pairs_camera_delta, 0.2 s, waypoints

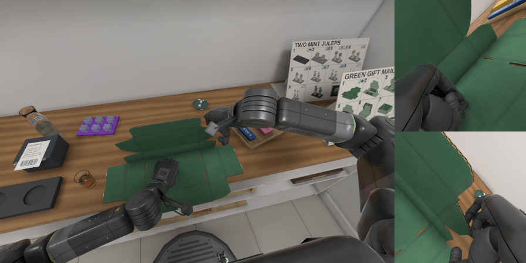R 60 12 540, -1 63 77, -50 -67 55, 25, tips 17 18 106, 17 73 107, 6 44 75, -10 40 66, -21 39 60. L -81 156 613, 8 30 95, -19 94 -28, 0, tips 21 -44 80, 17 -48 125, 6 -44 75, -10 -40 66, -22 -39 60. Base. Head -12 48. Camera 1384, 1 -64 -77

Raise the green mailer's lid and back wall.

R: position x=+12 y=+35 z=-9 rotation rx=-2.9 ry=-2.4 rz=-5.2 thumb thumb_x=+0 thumb_y=+0 thumb_z=+0 index index_x=-1 index_y=+0 index_z=+0 middle middle_x=+0 middle_y=+0 middle_z=-1 ring ring_x=+0 ring_y=+0 ring_z=+0 little little_x=+1 little_y=+0 little_z=-1 | L: position x=+0 y=+5 z=+7 rotation rx=-1.4 ry=-0.3 rz=+0.8 thumb thumb_x=+0 thumb_y=+1 thumb_z=+1 index index_x=-1 index_y=-2 index_z=+1 middle middle_x=+0 middle_y=+0 middle_z=+0 ring ring_x=+0 ring_y=+1 ring_z=+1 little little_x=+0 little_y=+0 little_z=+0 | base forward=+0 left=-1 turn_left=+0.0 | head pan=+0.2 tilt=+0.0
